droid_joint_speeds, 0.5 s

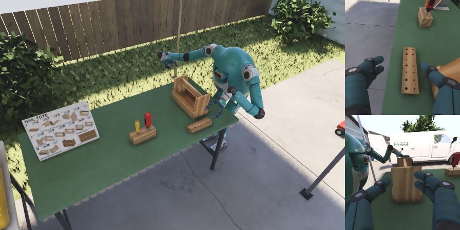R joints 28 55 19 85 141 -95 18, 432 -327 225, 4 100 -1, 100 -4 0, 50, tips 0 -34 145, 12 33 146, -12 33 146. L joints 33 53 1 139 32 -90 133, 507 288 163, 78 -2 -62, -2 -100 1, 80, tips 0 49 145, 12 -48 147, -12 -49 147. Torso joints 422. Base. Camera 1552 1174 1359, -44 -58 -68, -82 57 5

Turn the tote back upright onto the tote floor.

[0.00, 0.00, 0.00, 0.00, 0.00, 0.00, 0.00, 0.60, 0.000, 0.000, 0.000, 0.000, 0.000, 0.000, 0.000, 0.000, 0.000, 0.02, 0.02, 0.03, 0.00, 0.05, -0.02, -0.01, 0.36, 0.000, 0.000, 0.000, 0.000, 0.000, 0.000, 0.000, 0.000, 0.000, 0.001, 0.000, 0.000, 0.000]
